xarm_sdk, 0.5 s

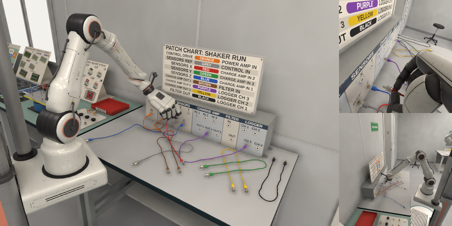R 651 122 115, 37 9 -93, 31 -95 3, 0, tips 24 53 154, 26 81 156, 9 64 89, -14 61 79, -31 59 72. Base. Camera -87 -875 705, 54 74 -41, 82 -58 3
arm.set_servo_cartesian([651.3, 121.9, 115.0, 178.0, -22.1, 18.9])
arm.set_gripper_position(0)
arm.move_thumb(24.5, 53.2, 153.8)
arm.move_index(25.8, 80.5, 156.4)
arm.move_middle(9.4, 64.2, 89.1)
arm.move_ring(-14.1, 61.4, 79.4)
arm.move_little(-31.2, 59.0, 71.9)
base.move(0.0, 0.0, 0.0)

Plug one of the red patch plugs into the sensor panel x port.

arm.set_servo_cartesian([695.8, 138.7, 115.9, 177.8, -18.2, 20.0])
arm.move_thumb(26.8, 69.2, 145.7)
arm.move_index(28.9, 64.5, 147.2)
arm.move_middle(9.4, 64.2, 89.0)
arm.move_ring(-14.3, 61.8, 79.1)
arm.move_little(-30.6, 59.0, 72.0)
base.move(0.1, 0.0, 0.0)
